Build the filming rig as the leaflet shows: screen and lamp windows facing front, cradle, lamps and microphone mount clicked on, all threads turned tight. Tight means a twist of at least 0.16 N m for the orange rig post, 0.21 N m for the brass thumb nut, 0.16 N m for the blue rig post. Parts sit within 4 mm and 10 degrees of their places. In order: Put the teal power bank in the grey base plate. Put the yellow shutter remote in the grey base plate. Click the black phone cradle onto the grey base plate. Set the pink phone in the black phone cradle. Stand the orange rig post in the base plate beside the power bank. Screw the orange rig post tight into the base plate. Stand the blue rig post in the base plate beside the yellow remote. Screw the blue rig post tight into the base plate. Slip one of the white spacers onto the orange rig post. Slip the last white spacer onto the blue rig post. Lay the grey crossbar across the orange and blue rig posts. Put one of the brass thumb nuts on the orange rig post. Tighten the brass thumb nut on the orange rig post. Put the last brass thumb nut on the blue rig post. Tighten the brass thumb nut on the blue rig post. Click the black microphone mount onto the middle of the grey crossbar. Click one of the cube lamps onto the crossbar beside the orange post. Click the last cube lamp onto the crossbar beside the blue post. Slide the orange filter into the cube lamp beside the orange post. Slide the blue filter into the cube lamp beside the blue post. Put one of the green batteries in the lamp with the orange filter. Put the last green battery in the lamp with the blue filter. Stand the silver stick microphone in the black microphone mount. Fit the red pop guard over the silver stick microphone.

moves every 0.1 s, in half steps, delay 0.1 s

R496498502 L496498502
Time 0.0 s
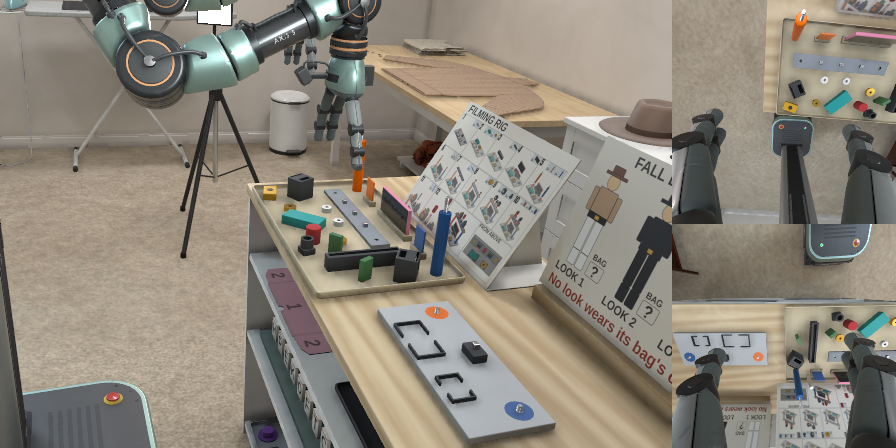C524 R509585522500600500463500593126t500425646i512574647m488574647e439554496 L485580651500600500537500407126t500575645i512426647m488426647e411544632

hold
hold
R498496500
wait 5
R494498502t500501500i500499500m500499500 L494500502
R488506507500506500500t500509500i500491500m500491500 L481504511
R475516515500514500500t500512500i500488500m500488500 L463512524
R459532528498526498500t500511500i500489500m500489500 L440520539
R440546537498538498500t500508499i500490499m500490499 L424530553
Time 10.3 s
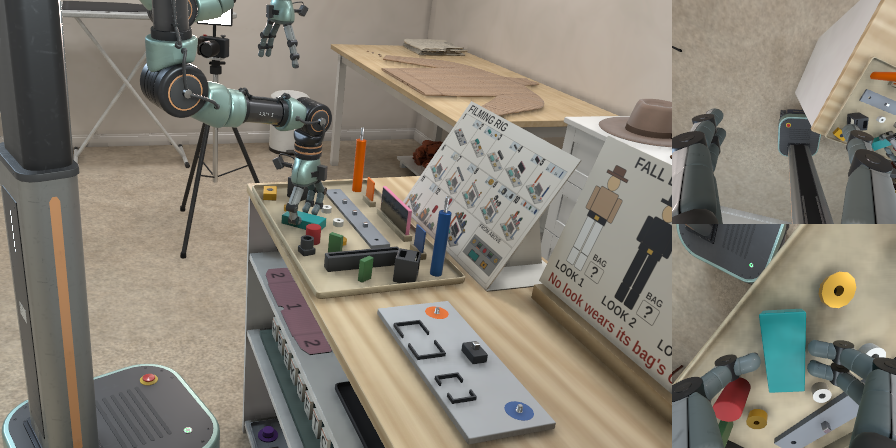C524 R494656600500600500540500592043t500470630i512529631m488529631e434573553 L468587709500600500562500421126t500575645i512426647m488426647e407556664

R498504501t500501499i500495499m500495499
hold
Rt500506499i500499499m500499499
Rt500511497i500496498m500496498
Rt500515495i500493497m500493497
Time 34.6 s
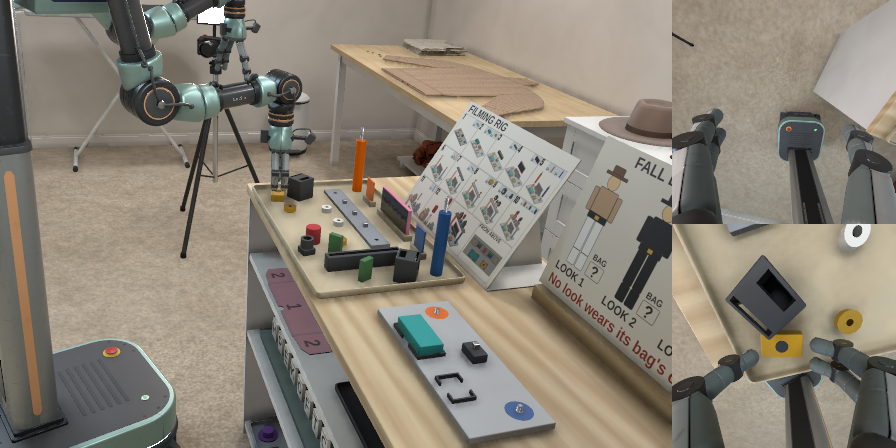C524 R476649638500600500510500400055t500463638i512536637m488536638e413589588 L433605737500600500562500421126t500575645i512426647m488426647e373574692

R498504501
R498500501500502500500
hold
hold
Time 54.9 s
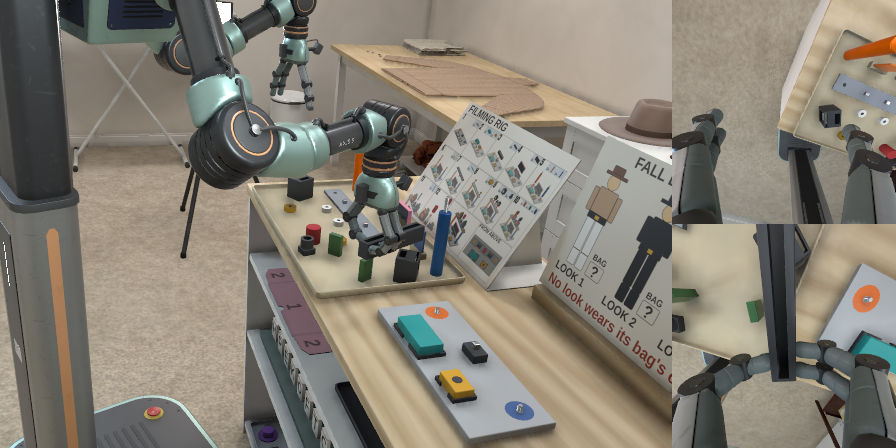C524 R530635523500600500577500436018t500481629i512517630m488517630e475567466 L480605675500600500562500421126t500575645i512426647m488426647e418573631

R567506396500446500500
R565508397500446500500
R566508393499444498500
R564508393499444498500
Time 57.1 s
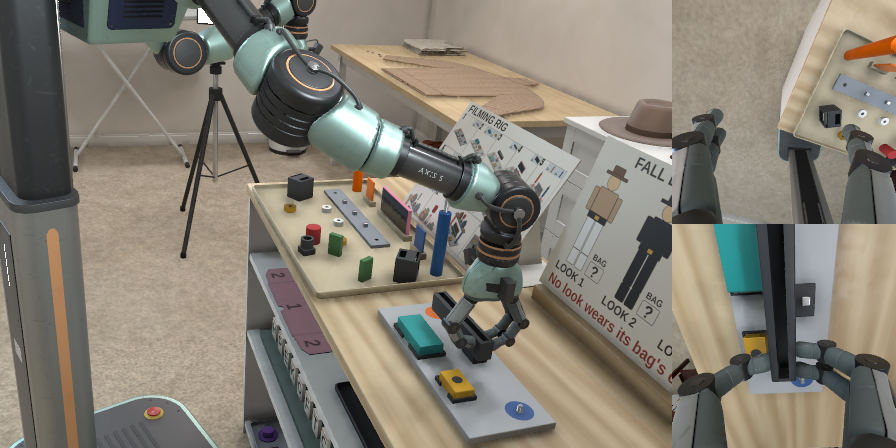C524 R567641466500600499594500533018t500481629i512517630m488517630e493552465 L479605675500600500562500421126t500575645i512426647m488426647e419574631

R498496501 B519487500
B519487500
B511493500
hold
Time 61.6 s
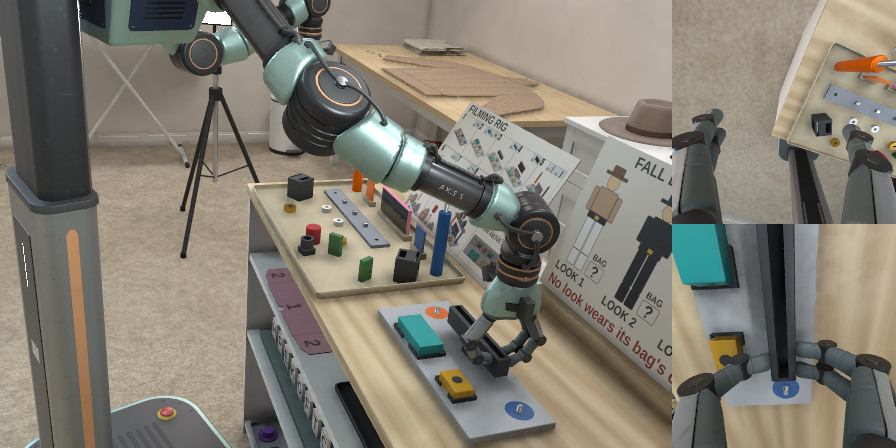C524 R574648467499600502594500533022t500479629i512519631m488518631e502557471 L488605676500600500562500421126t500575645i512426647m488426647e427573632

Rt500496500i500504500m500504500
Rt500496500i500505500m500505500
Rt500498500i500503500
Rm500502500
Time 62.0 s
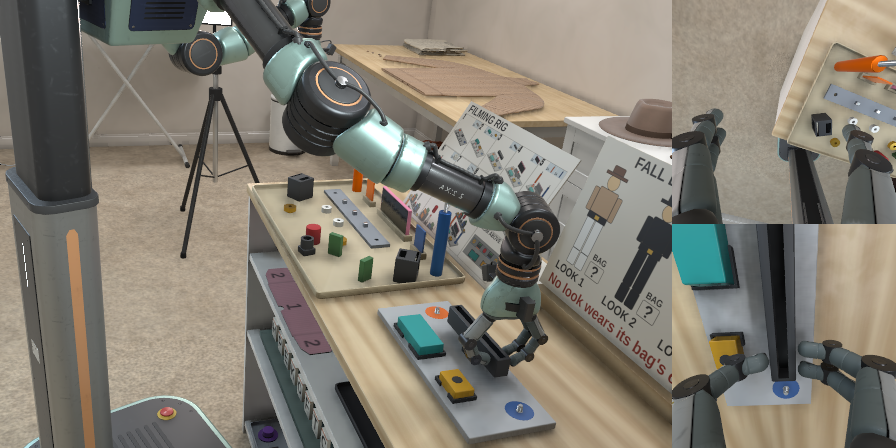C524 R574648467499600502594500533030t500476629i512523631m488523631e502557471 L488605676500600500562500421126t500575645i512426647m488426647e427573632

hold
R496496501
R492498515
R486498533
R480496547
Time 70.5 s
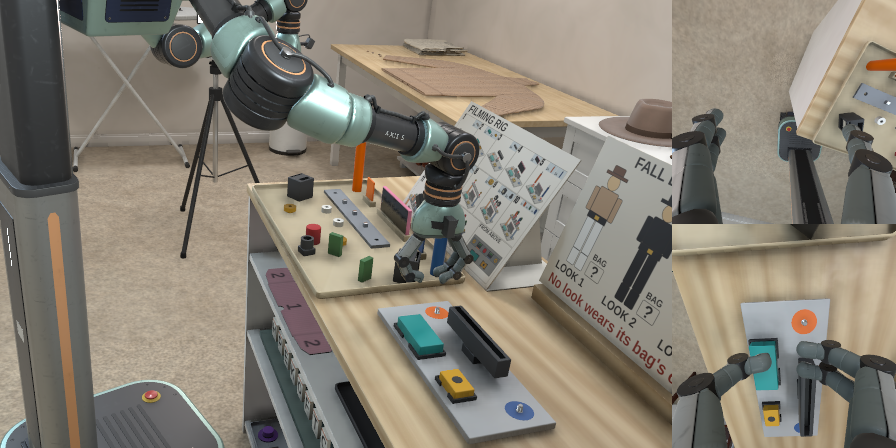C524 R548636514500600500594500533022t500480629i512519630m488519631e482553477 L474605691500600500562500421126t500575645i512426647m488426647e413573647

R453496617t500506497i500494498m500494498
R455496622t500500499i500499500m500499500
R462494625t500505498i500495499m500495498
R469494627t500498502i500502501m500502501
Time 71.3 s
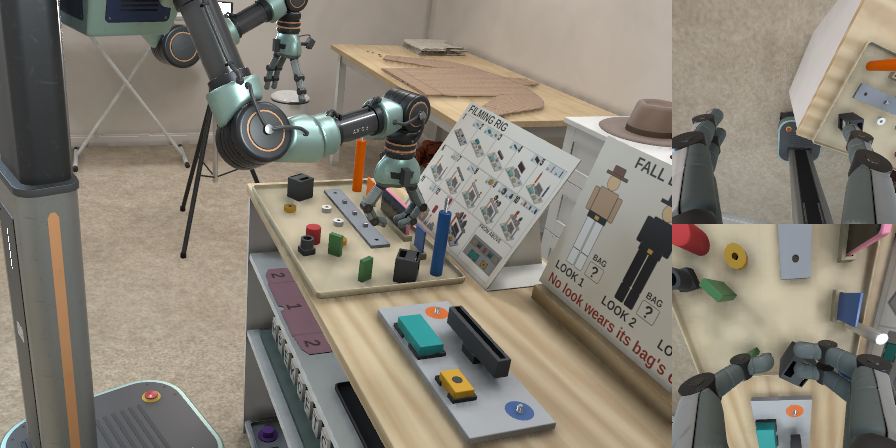C524 R538636568500600500594500534019t500481629i512518630m488517631e474582518 L474605691500600500562500421126t500575645i512426647m488426647e413573647

R513496627
R517496630
R519496619
R519496607
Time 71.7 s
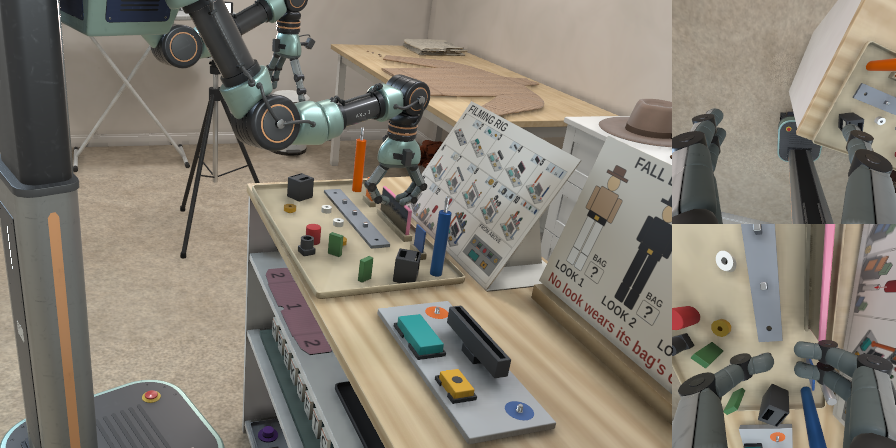C524 R542635595500600500594501534019t500481629i512518630m488518631e477581546 L474605691500600500562500421126t500575645i512426647m488426647e413573647

R514500581
R510504559
R506506536
R503506520
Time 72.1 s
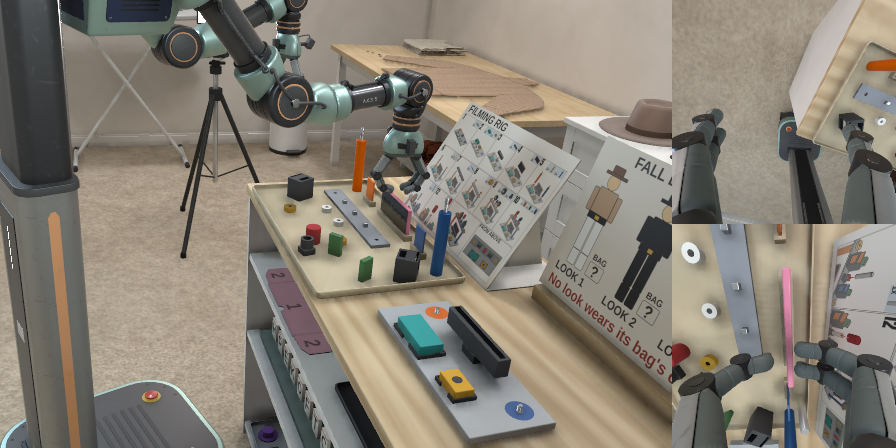C524 R545636606500600500594500534019t500481629i512518630m488518631e481575559 L474605691500600500562500421126t500575645i512426647m488426647e413574647

R500504506 L498498499
hold
hold
hold
hold
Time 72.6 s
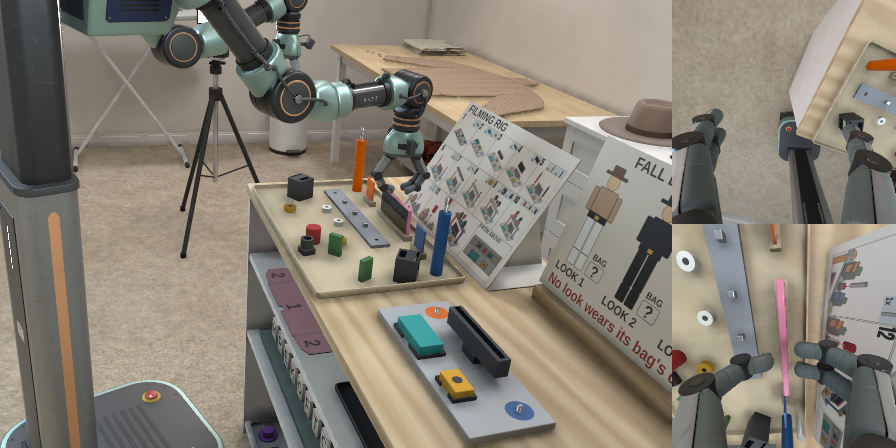C524 R545637607500600500594500534019t500481629i512518630m488518631e481574560 L474605691500600500562500421126t500575645i512426647m488426647e413574647

hold
R499498498
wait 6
R496514499
R494530500t500505500i500496500m500496500
R496538499t500506500i500495500m500495500
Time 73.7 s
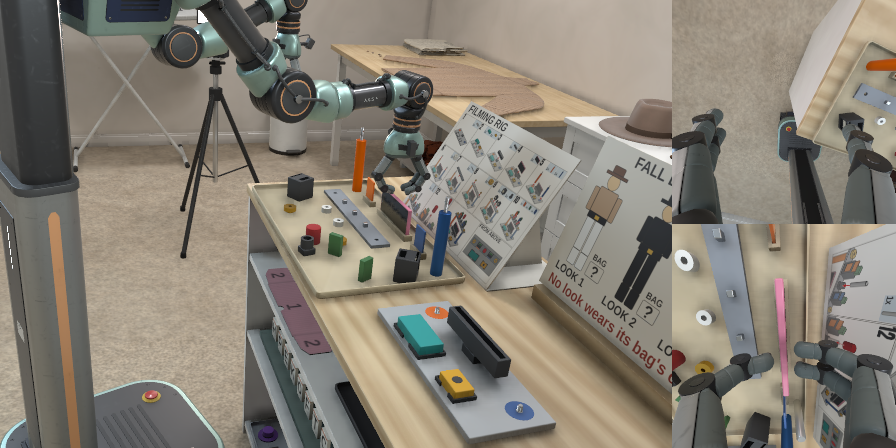C524 R545639607500600500594500534019t500481629i512518630m488518631e481574560 L474605691500600500562500421126t500575645i512426647m488426647e413574647

R498532501i500495500m500495500
R498518501t500504500i500495500m500495500
Ri500495500m500495500
Rt500503500i500495500m500495500
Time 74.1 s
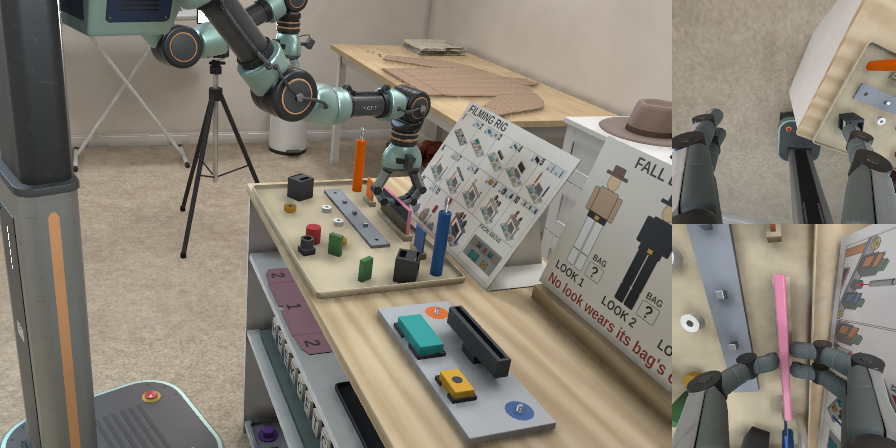C524 R545645608500600500594500534007t500488630i512512631m488512631e481574560 L474605691500600500562500421126t500575645i512426647m488426647e413574647

Rt500499500i500500499m500499500
Rt500503497i500497498m500497498
Rt500508494i500494496m500494496
R498496499t500511492i500492495m500492494
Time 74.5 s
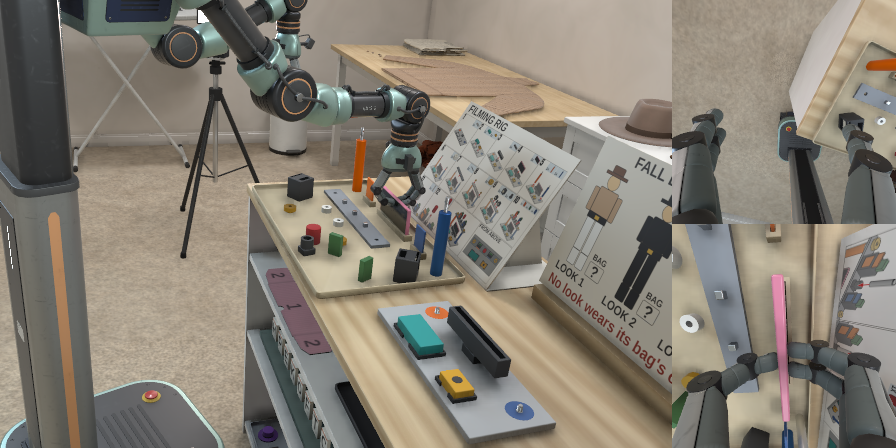C524 R545645608500600500594500534005t500488629i512510630m488510631e481574560 L474605691500600500562500421126t500575645i512426647m488426647e413574647

R498484499t500510494i500493496m500492495
R497468497t500510494i500492496m500491495
R498444494
R498426486
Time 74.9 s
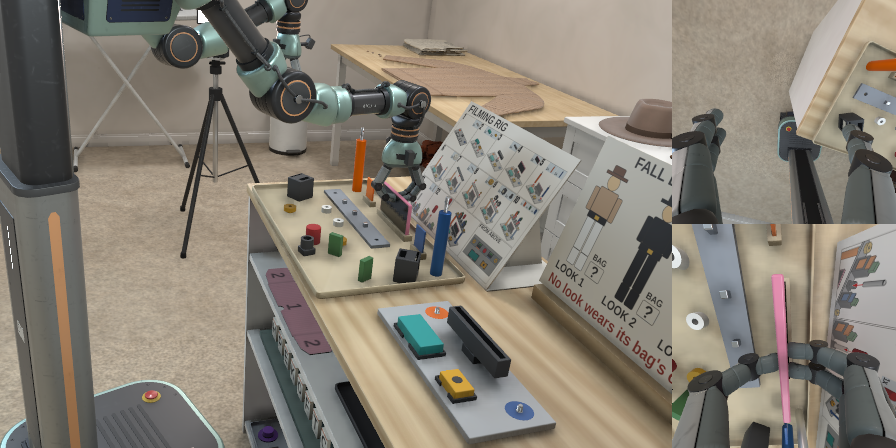C524 R545640607500600500594500534003t500489628i512510630m488509630e480575559 L474605691500600500562500421126t500575645i512426647m488426647e413574647

R501414466
R501416444
R504426418
R506446401
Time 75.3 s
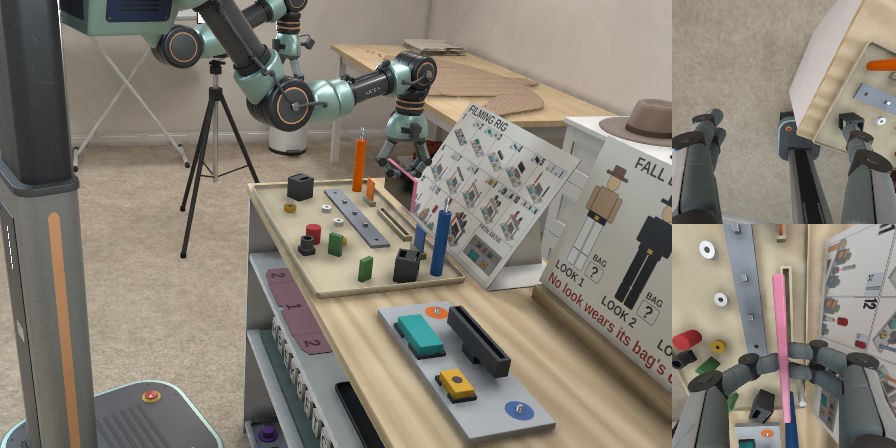C524 R545623596500600500594499534003t500489629i512510630m488509630e481578550 L474605691500600500562500421126t500575645i512426647m488426647e413574647

R507466384
R507480376
R508488371
R511490368
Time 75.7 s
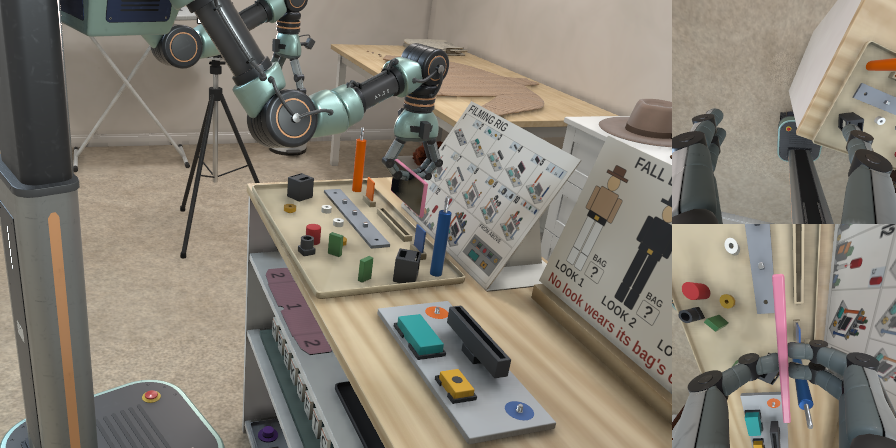C524 R548618566500600500594500534003t500489629i512510630m488509630e484578524 L474605691500600500562500421126t500575645i512426647m488426647e413574647

R514492370
R517492369
R519492374
R523490373
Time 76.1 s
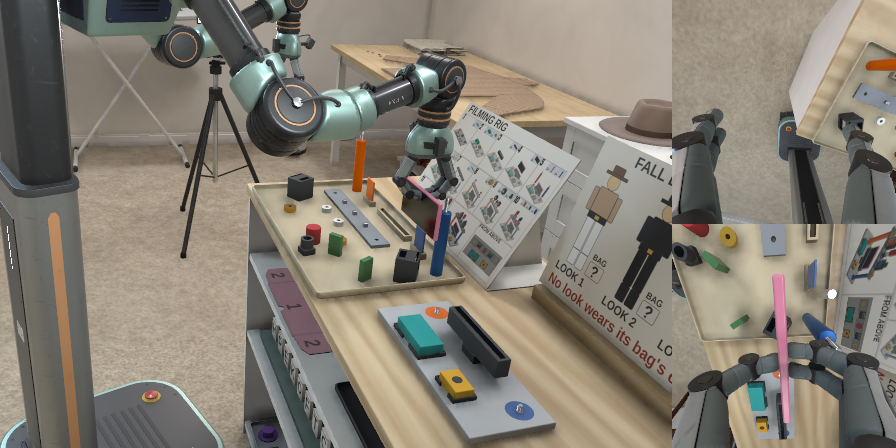C524 R552617539500600500594500534003t500489629i512510630m488509630e487565495 L474605691500600500562500421126t500575645i512426647m488426647e413573647

R527490372
R533490371
R534490376
R535490378
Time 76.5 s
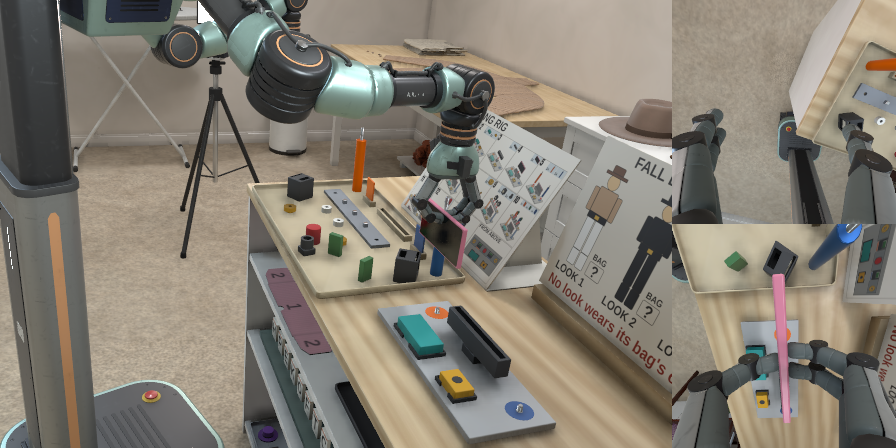C524 R559616515500600500594500534003t500489629i512510630m488509630e489545477 L474605691500600500562500421126t500575645i512426647m488426647e413573647

R537496378500502500500
R538504382
R531522396
R524538421
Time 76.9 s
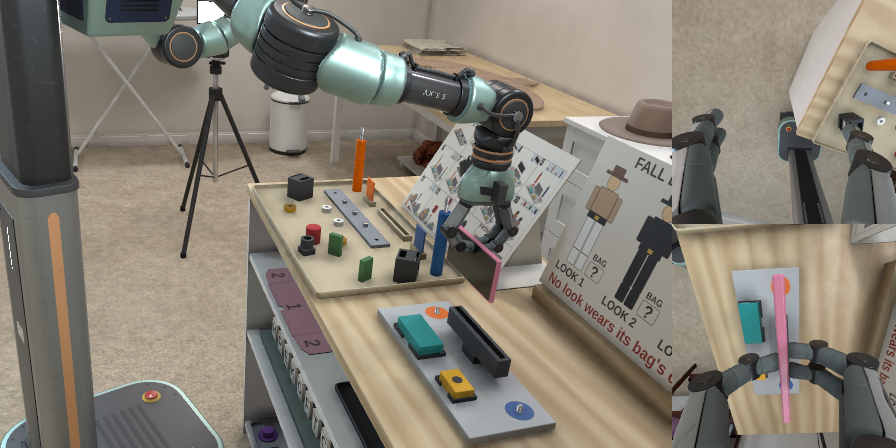C524 R567618489500600501594500533003t500489629i512510630m488509630e491540476 L474605691500600500562500421126t500575645i512426647m488426647e413573647

R514546446
R507546467
R502536485
R497524497
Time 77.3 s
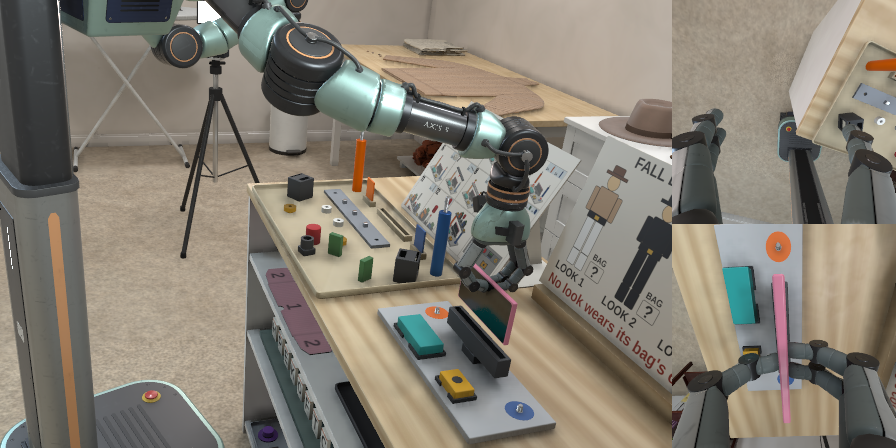C524 R570628480500600501594500533003t500489629i512510630m488509630e493548484 L474605691500600500562500421126t500575645i512426647m488426647e413573647

R496508501
R496500501499500498500
R496496501
hold
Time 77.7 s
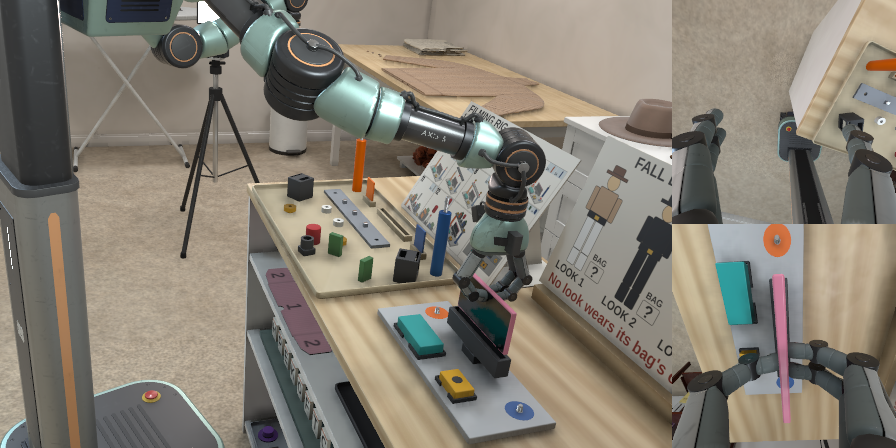C524 R570630481500600500594500533003t500489629i512510630m488509630e493549485 L474605691500600500562500421126t500575645i512426647m488426647e413573647

hold
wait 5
R494494502
hold
hold
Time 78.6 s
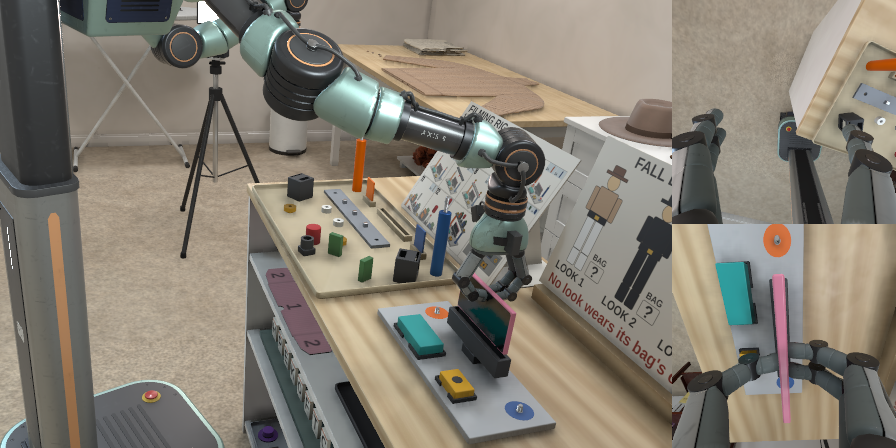C524 R570629481500600500594500533003t500489629i512510630m488509630e493549484 L474605691500600500562500421126t500575645i512426647m488426647e413573647

R496494501
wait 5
R494496502
R494500500501500498500
R493500498
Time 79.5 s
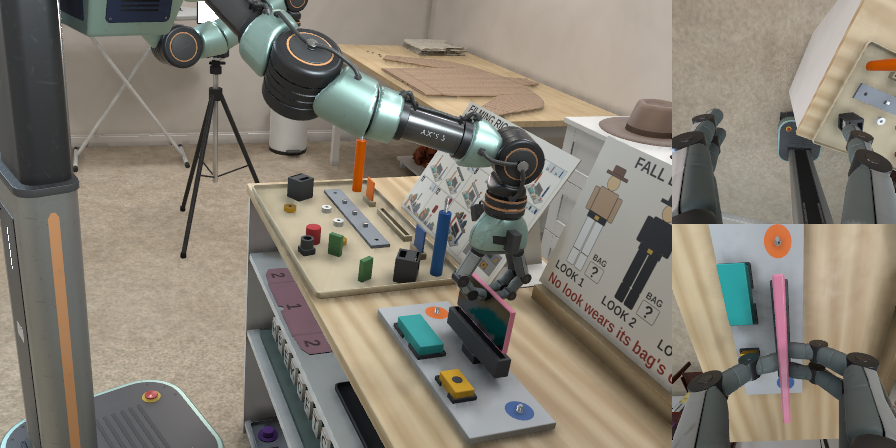C524 R570629481500600501594499533003t500489629i512510630m488509630e492549484 L474605691500600500562500421126t500575645i512426647m488426647e413573647

R493500498502498499500
R496500501
R497504503
R496506501
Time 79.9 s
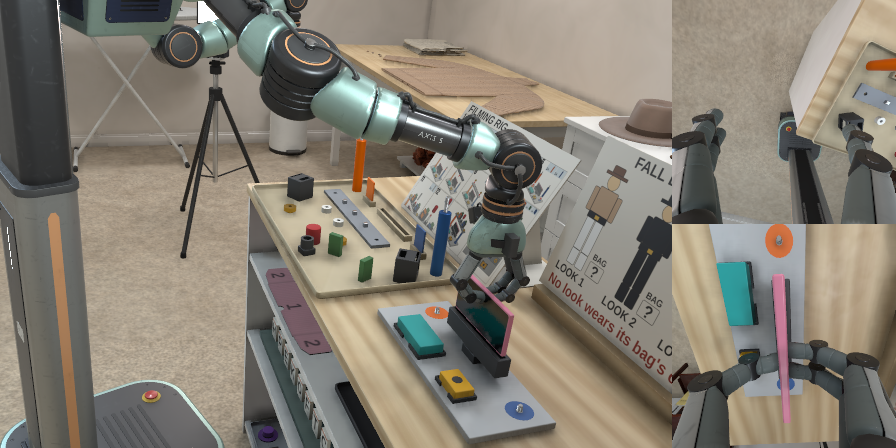C524 R569631481501600502594499534003t500489629i512510630m488509630e492549484 L474605691500600500562500421126t500575645i512426647m488426647e413573647

R496506499t500509495i500491495
R496506499
R496506501
R496506501
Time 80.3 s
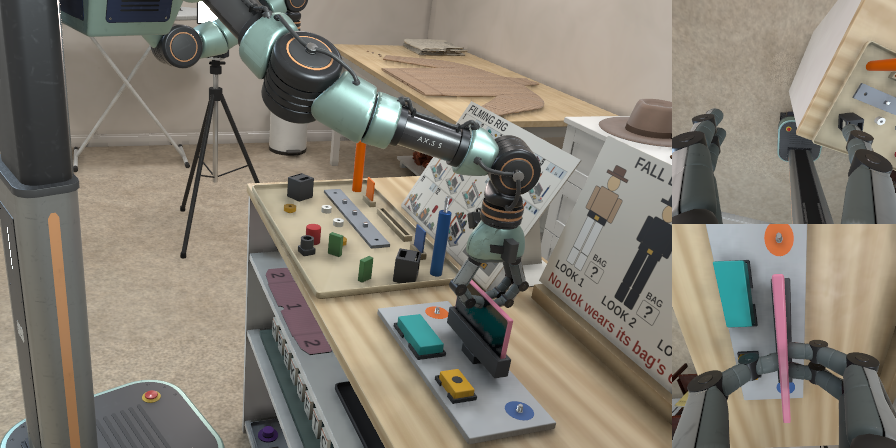C524 R569633481501600502594499534003t500489629i512509630m488509630e493551486 L474605691500600500562500421126t500575645i512426647m488426647e413573647

R496506501
R496506501
R496504501
R496502501
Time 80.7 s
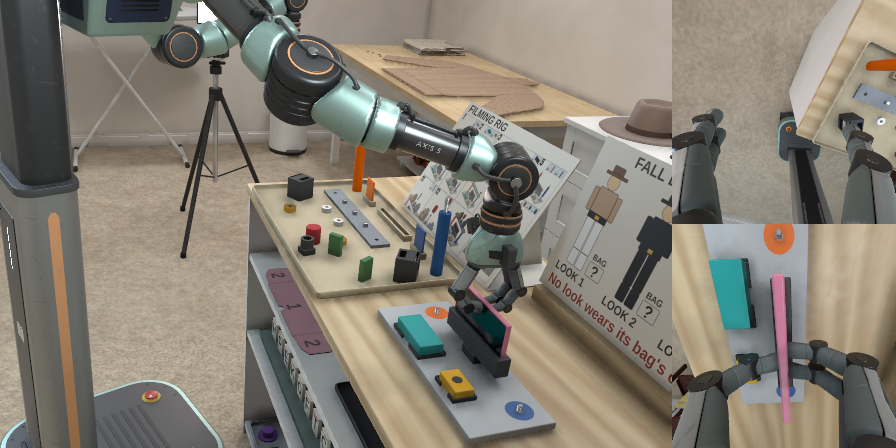C524 R569635481501600502594499534003t500489629i512509630m488509630e493552487 L474605691500600500562500421126t500575645i512426647m488426647e413573647

hold
hold
hold
Rt500507496i500493496m500493496
Rt500502499i500498499m500497499
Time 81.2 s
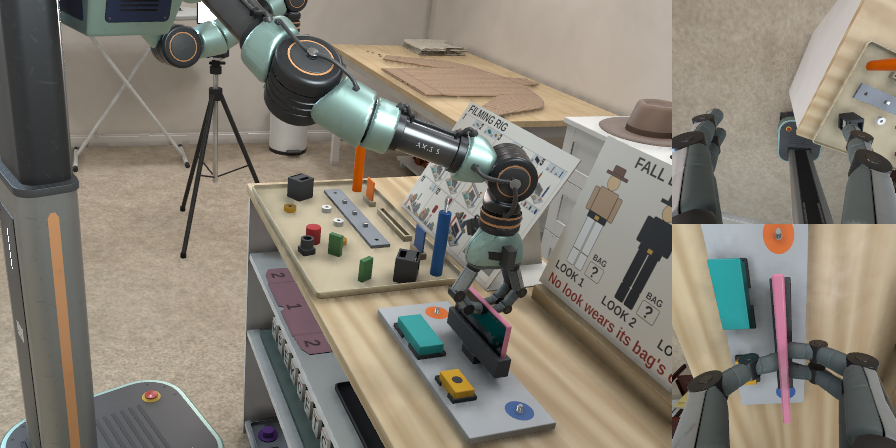C524 R569635481501600502594499534005t500488629i512510630m488510630e493552487 L474605691500600500562500421126t500575645i512426647m488426647e413573647

Rt500499500i500501500m500501500
Rt500498500i500502500m500502500
Rt500497500i500503500m500504500
Rt500496500i500504500m500504500
hold
Ri500503500m500503500
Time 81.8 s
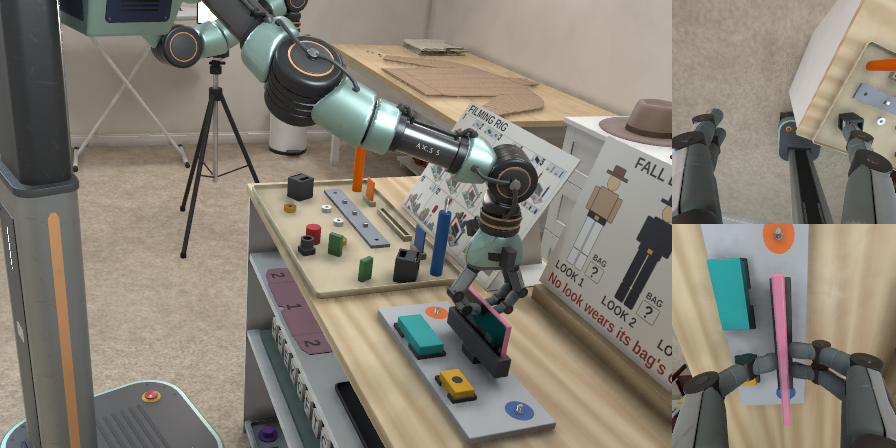C524 R569636481501600502594499534011t500485629i512513630m488513630e493552487 L474605691500600500562500421126t500575645i512426647m488426647e413573647

R496482499
R496462499
R493444512498500501500t500499501i500501501
R485436535496496501500
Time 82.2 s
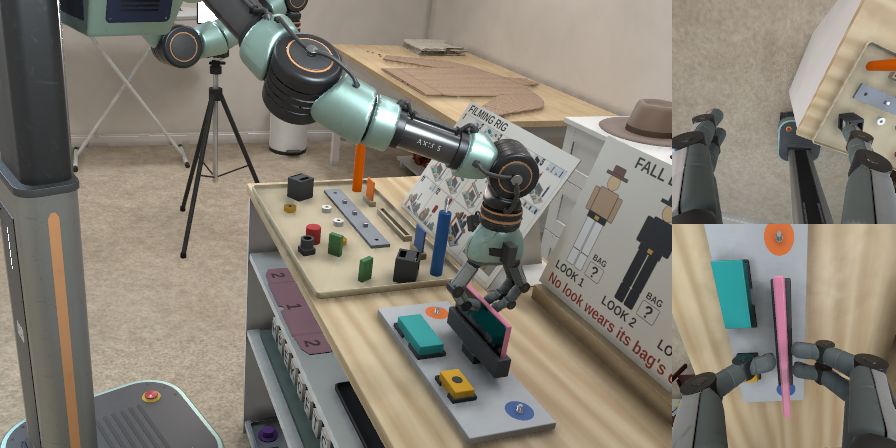C524 R569631481501600501594499534015t500483629i512515630m488516630e492548483 L474605691500600500562500421126t500575645i512426647m488426647e413573647

R473444566498492501500t500499501i500502501m500501501
R462468594500488500500t500499500i500501500m500501500
R456484612500486500500t500499500i500502500m500502500
R456488618500484500500
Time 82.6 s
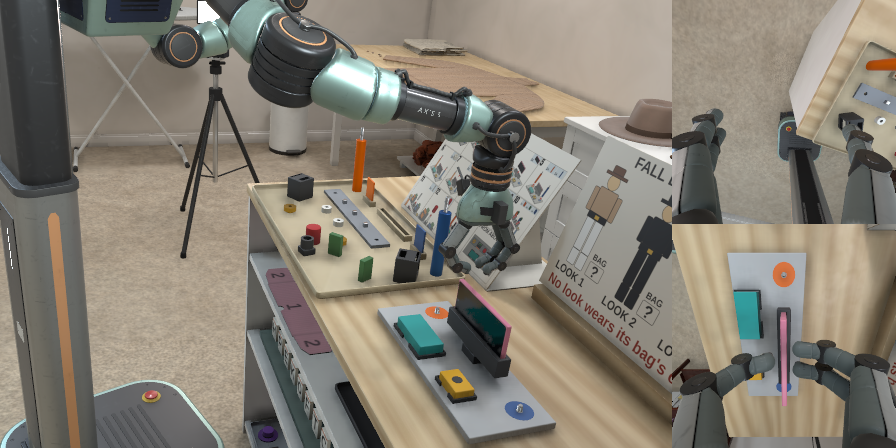C524 R564622497501600499592500540017t500482630i512517631m488516631e489543476 L474605691500600500562500421126t500575645i512426647m488426647e413573647

R456488620502484501500t500498500m500502500
R456488620502484501500i500501500
R456488620500484500500t500498500i500502500m500502500
R457488622500484500500m500501500
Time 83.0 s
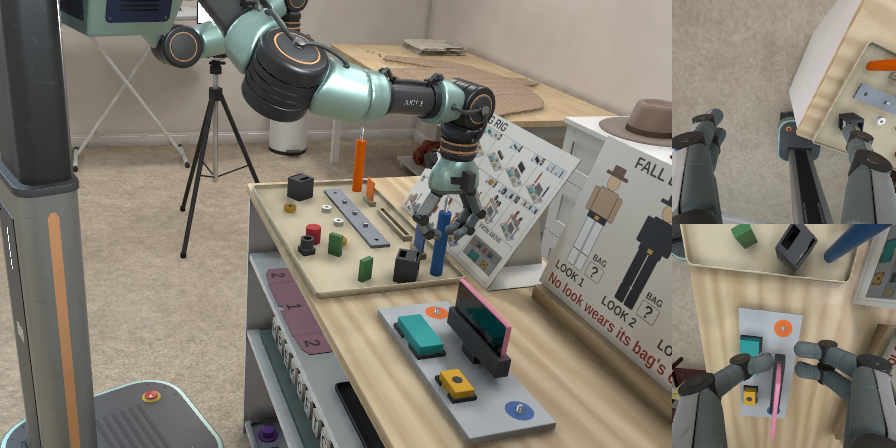C524 R555620522500600500586500551020t500481629i512518631m488518630e487554482 L474605691500600500562500421126t500575645i512426647m488426647e413573647

R460488623500484500500t500499500m500501500
R461488623500484500500t500499500m500501500
R465488622500484500500t500498500i500501500m500502500
R468488623500484500500
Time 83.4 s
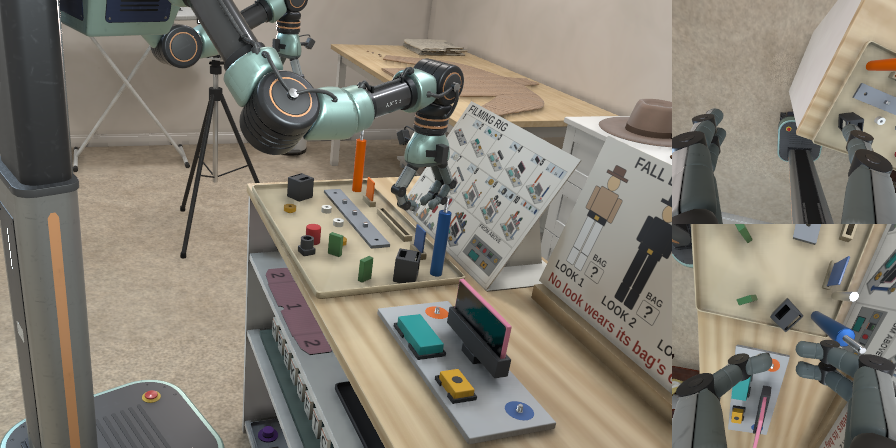C524 R547618549501600499579500561023t500479629i512520631m488519631e484572503 L474605691500600500562500421126t500575645i512426647m488426647e413573647

R471488620500484500500t500498500i500502500m500502500
R472488622500484500500
R474488623500484500500i500502500
R478488622500484500500t500499500m500501500
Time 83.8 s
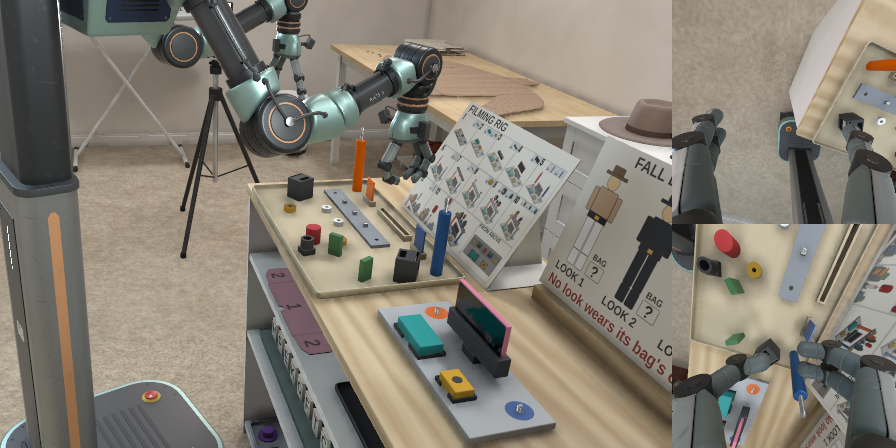C524 R541616575500600500572500570027t500477629i512521631m488521631e480581532 L474605691500600500562500421126t500575645i512426647m488426647e413573647

R479488626500484500500t500498500i500502500m500502500
R482490623500484500500
R484488621502484499500
R484488621502484499500m500501500
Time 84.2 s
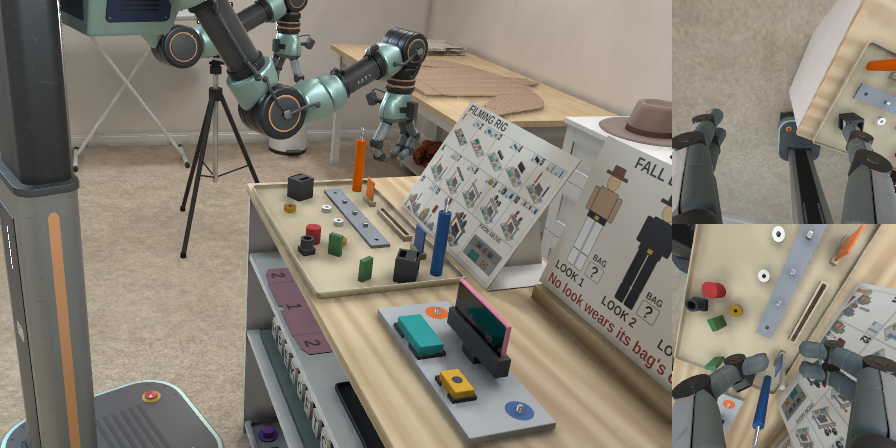C524 R537614602500600500563501578030t500476629i512523631m488523631e476577559 L474605691500600500562500421126t500575645i512426647m488426647e413574647

R482488621499484498500t500499500i500501499m500501500
R484490614499486498500
R487490597502488499500t500499500i500501500m500501500
R490492567502490499500i500501500
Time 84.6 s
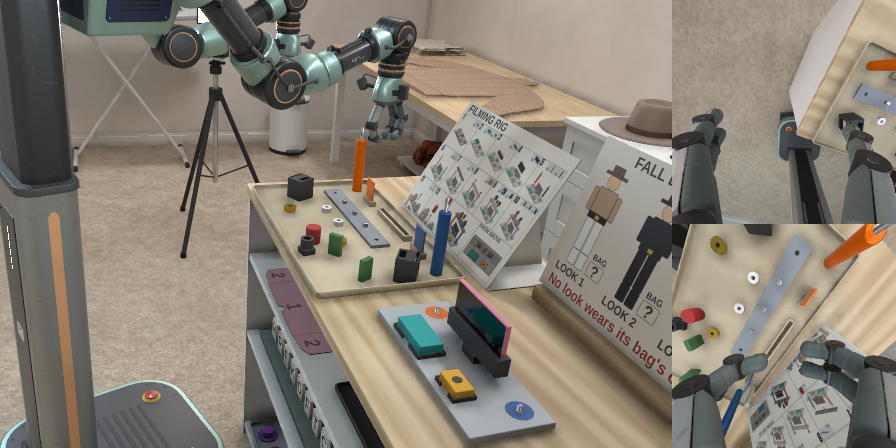C524 R534612630500600499553501585032t500475629i512524630m488524631e476567577 L474605691500600500562500421126t500575645i512426647m488426647e413574647

R492494540
hold
R498498501
hold
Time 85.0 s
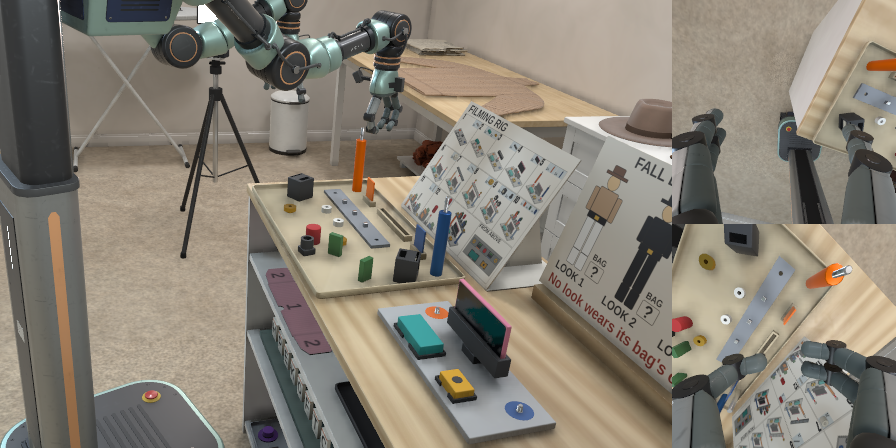C524 R533611636500600500551500586033t500475629i512525630m488525631e476564580 L474605691500600500562500421126t500575645i512426647m488426647e413574647

hold
hold
hold
R501500496
hold
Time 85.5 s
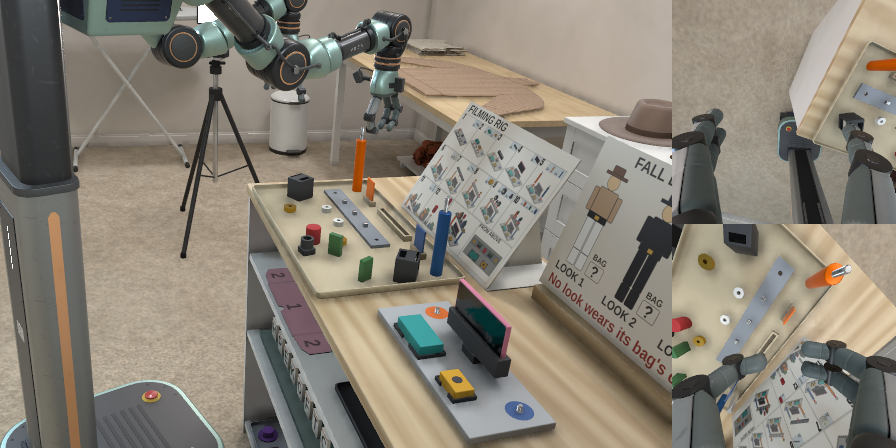C524 R534612635500600500551500586033t500475629i512525630m488525631e477564580 L474605691500600500562500421126t500575645i512426647m488426647e413574647

hold
hold
B501504500
B505516500
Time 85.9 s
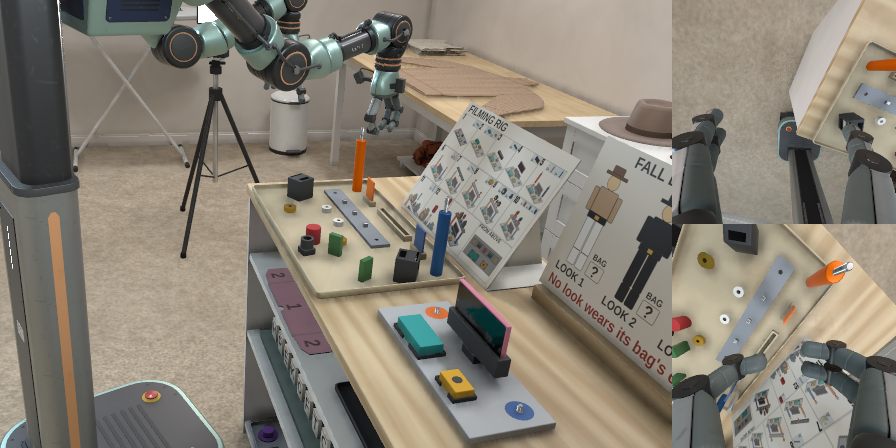C524 R534612636500600500551500586033t500475629i512525630m488525631e477564580 L473605692500600500562500421126t500575645i512426647m488426647e413574647

B510531500
B514543500
B516547500
B514543500
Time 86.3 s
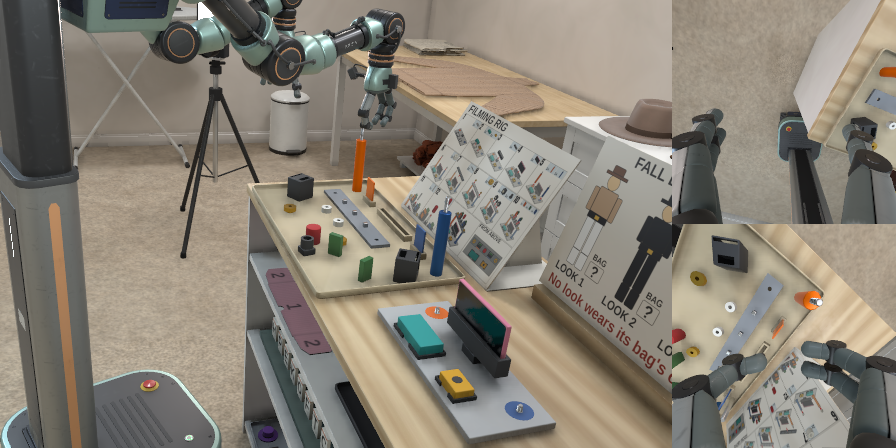C524 R528612652500600500551500586033t500475629i512525630m488525631e471563596 L468605708500600500562500421126t500575645i512426647m488426647e407573663

B511532500
B505515500
hold
hold
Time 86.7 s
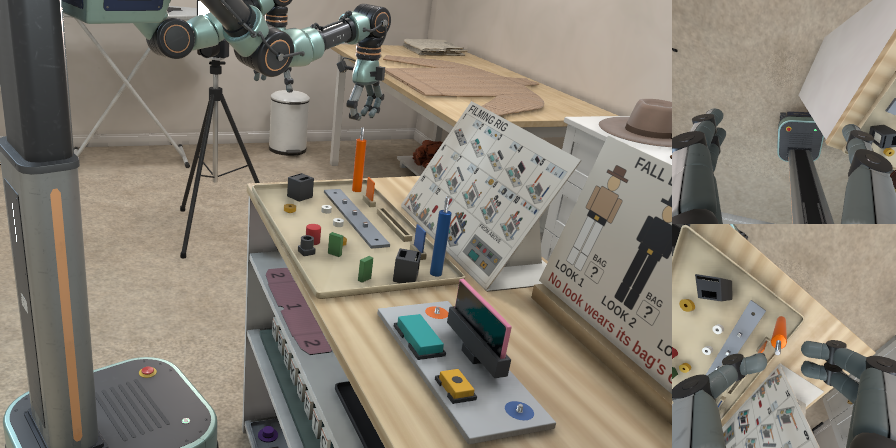C524 R525612660501600500551500586033t500475629i512525630m488525631e468564605 L465605716501600500562500421126t500575645i512426647m488426647e404574671

hold
hold
hold
hold
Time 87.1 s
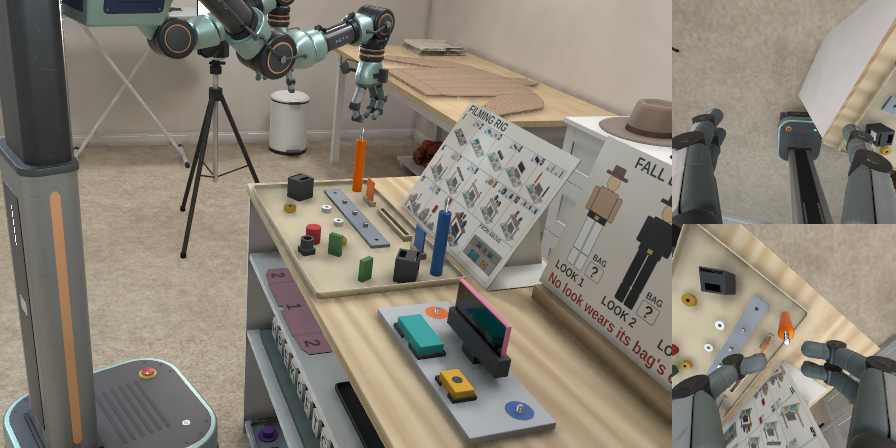C524 R525612660500600500551500586033t500475629i512525630m488525631e468564604 L465605716500600500562500421126t500575645i512426647m488426647e404573671

hold
hold
hold
R496502495
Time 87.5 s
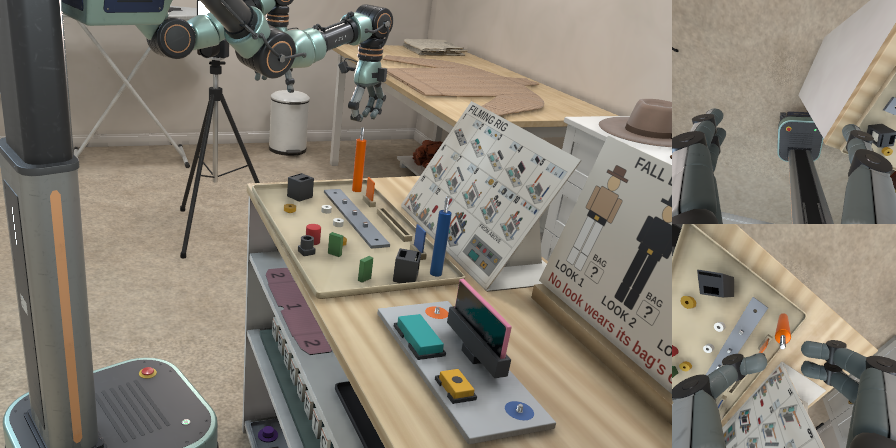C524 R525612660500600500551500586033t500475629i512525630m488525631e468564605 L465605716500600500562500421126t500575645i512426647m488426647e404574671

R495504497
R495506497
R497504497501498502500
R497502497
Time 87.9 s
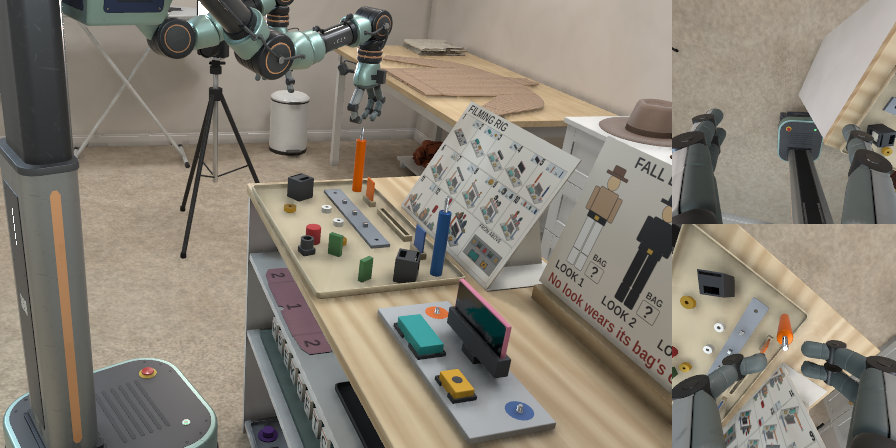C524 R524613660500600500550500587033t500475629i512525630m488525631e468565604 L465605716500600500562500421126t500575645i512426647m488426647e404574671

hold
hold
hold
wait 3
R498512499501500498500
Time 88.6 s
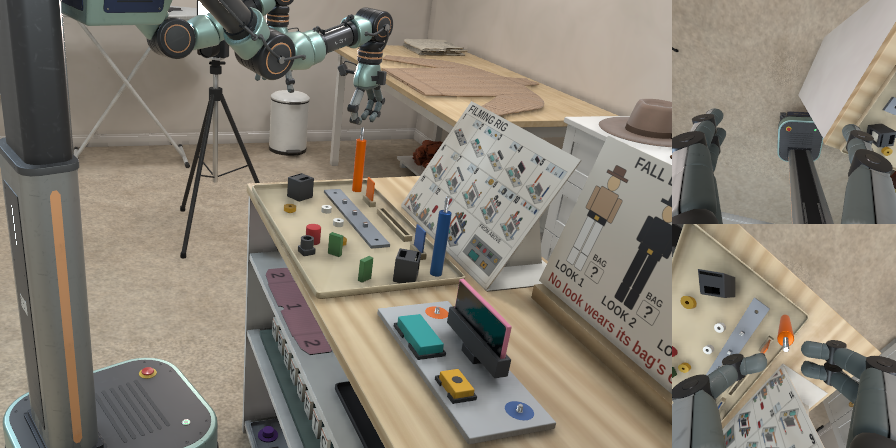C524 R524613660499600500550500587033t500475629i512525630m488525631e468564604 L465605716500600500562500421126t500575645i512426647m488426647e404574671

R498526499
R498536499
R499542498
R498546499
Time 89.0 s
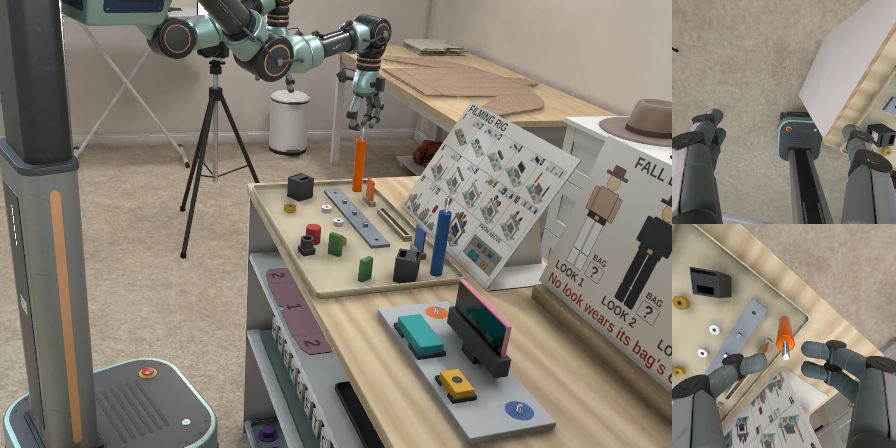C524 R524620660500600500550500587033t500475629i512525630m488525631e467566603 L465605716500600500562500421126t500575645i512426647m488426647e404574671

R498542499t500504500i500496500m500496500
R499536498t500512500i500488500m500488500
R499528498i500488500m500488500
R498514499t500502499i500498499m500498499
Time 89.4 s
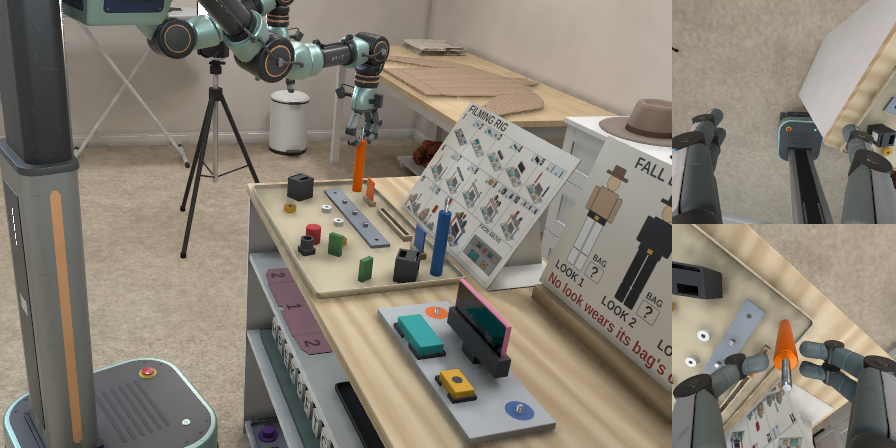C524 R524629660500600500550500587020t500481629i512518631m488518631e468565603 L465605716500600500562500421126t500575645i512426647m488426647e404574671

R497504497t500505496i500497497m500497497
Rt500510493i500492494m500492494
Rt500511493i500491495m500491495
Rt500513494i500488495m500488495
